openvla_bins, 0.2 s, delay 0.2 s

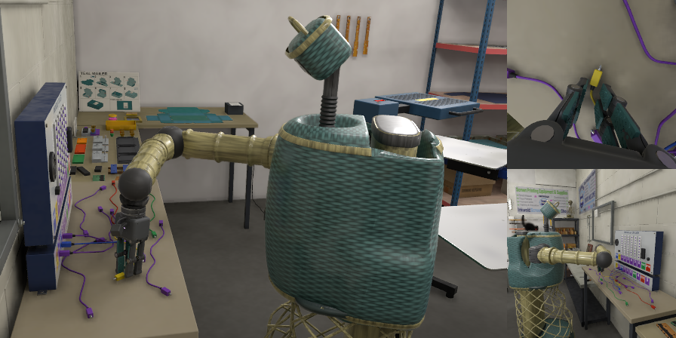R -335 263 1355, -12 97 21, -79 -22 56, 24. Base. Camera 694, 5 -95 -30

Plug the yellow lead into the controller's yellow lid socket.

128 128 128 129 128 129 54 128 128 128
